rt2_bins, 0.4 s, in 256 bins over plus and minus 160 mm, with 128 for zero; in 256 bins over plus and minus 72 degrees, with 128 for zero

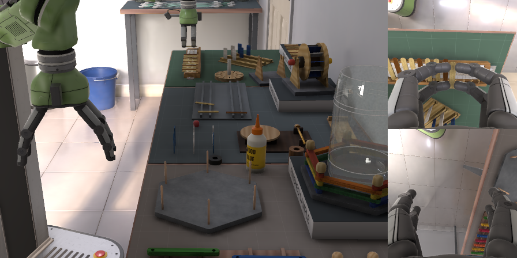R 461 -415 130, 0 0 -100, 89 45 0, 126, tips 18 -74 147, 18 74 147, -18 74 147, -18 -74 147. L 250 704 41, 0 -1 -100, -34 94 -1, 5, tips 19 11 130, 18 -10 131, -18 -11 131, -18 11 131. Base. Camera 951 -1079 503, -33 86 -39, 93 35 -1

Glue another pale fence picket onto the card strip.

0 128 128 128 128 128 128 0 128 128 128 128 128 128 128 128 128 128 128 128 127 129 127 128 128 128 255 128 128 128 128 128 128 128 128 128 128 128 128 128 128 128
